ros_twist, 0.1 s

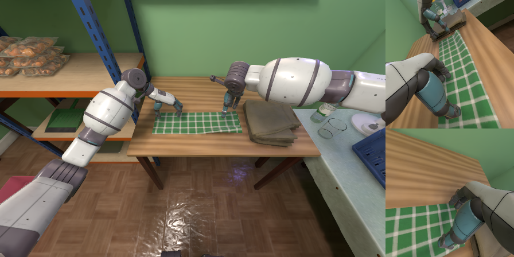R 762 -193 859, -14 10 -98, 81 -56 -17, 94, tips 21 1 154, 30 115 155, 6 115 155. L 745 133 833, 0 0 -100, -22 98 0, 84, tips 21 -6 153, 30 -110 155, 6 -110 154. Base. Head 0 52. Camera 218 1 1384, 62 0 -79, 0 -100 0

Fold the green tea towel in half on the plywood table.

right_twist: {linear: {x: 0.000, y: 0.000, z: 0.000}, angular: {x: 0.00, y: 0.00, z: 0.00}}
right_gripper: {position: 0.094}
right_thumb: {thumb_x: 0.000, thumb_y: 0.000, thumb_z: 0.000}
right_index: {index_x: 0.000, index_y: 0.000, index_z: 0.000}
right_middle: {middle_x: 0.000, middle_y: 0.000, middle_z: 0.000}
left_twist: {linear: {x: 0.000, y: 0.000, z: 0.000}, angular: {x: 0.00, y: 0.00, z: 0.00}}
left_gripper: {position: 0.084}
left_thumb: {thumb_x: 0.000, thumb_y: 0.000, thumb_z: 0.000}
left_index: {index_x: 0.000, index_y: 0.000, index_z: 0.000}
left_middle: {middle_x: 0.000, middle_y: 0.000, middle_z: 0.000}
cmd_vel: {linear: {x: -0.015, y: -0.002}, angular: {z: 0.00}}
head: {pan: 0.00, tilt: 0.00}
